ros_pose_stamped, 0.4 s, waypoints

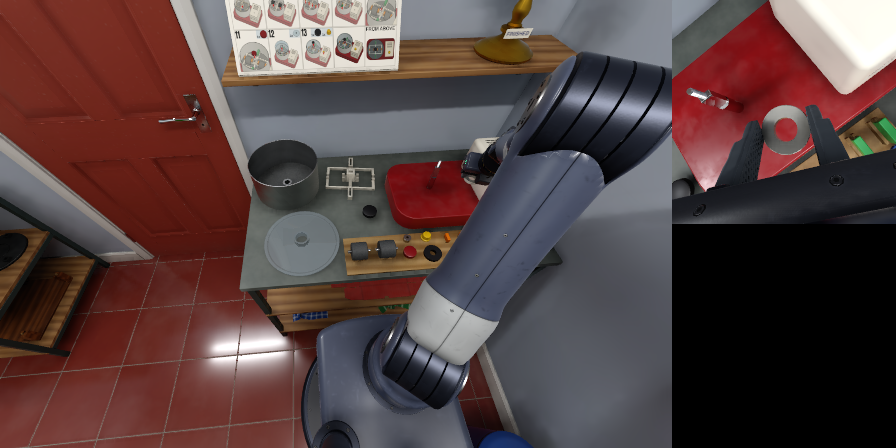R 522 -321 225, 50 -21 -84, -40 -92 0, 42. Base. Camera 12 145 773, 57 -6 -82, -11 -99 0
pose: {position: {x: 0.5216, y: -0.3209, z: 0.2255}, orientation: {x: 0.940, y: -0.194, z: 0.277, w: 0.055}}
gripper: {position: 0.0417}
base: {forward: 0.0000, left: 0.0000, turn_left: 0.000}

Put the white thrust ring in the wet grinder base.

pose: {position: {x: 0.5806, y: -0.2904, z: 0.2452}, orientation: {x: 0.943, y: -0.173, z: 0.280, w: 0.049}}
gripper: {position: 0.0313}
